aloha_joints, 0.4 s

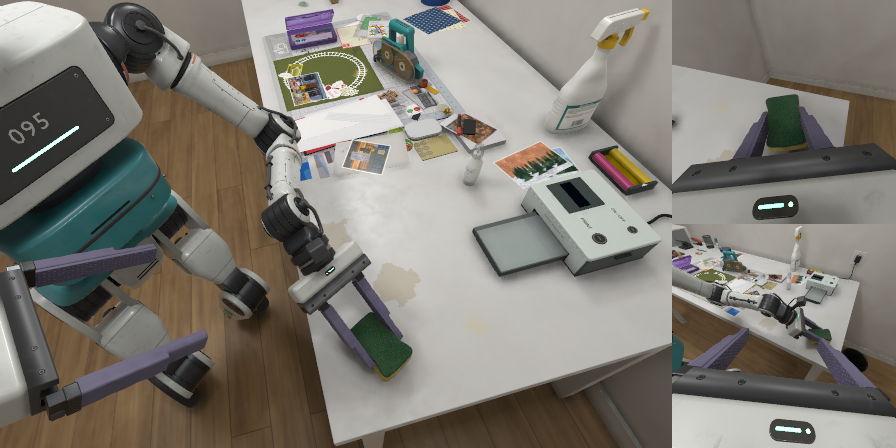R joints 49 53 -30 128 -84 67 -4, 410 -65 266, 25 80 -54, 93 -35 -9, 128. L joints 34 23 -47 101 10 -60 -143, 622 71 42, 78 -24 -58, -30 -95 0, 53. Torso joints 293. Camera 704 -105 635, -37 48 -80, 85 51 -9
[0.590, 0.404, -0.825, 1.758, 0.183, -1.048, -2.501, 0.42, 0.859, 0.930, -0.532, 2.241, -1.468, 1.167, -0.069, 1.00, 0.293]

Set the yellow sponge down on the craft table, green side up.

[0.569, 0.371, -0.842, 1.701, 0.139, -0.995, -2.488, 0.41, 0.859, 0.930, -0.531, 2.241, -1.467, 1.167, -0.070, 1.00, 0.293]
